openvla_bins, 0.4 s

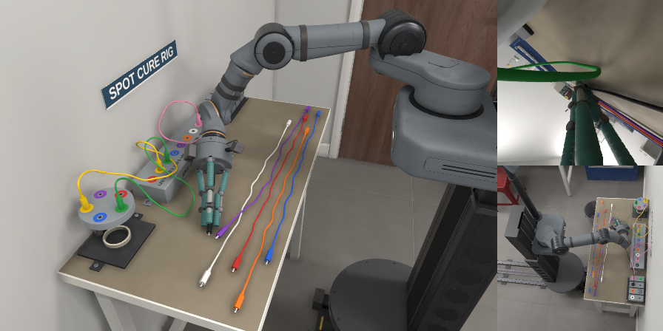R -90 127 847, 0 89 -45, 1 45 89, 16. Base. Camera 632, -1 -80 -61

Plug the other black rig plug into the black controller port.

128 92 119 174 96 133 12 128 128 128
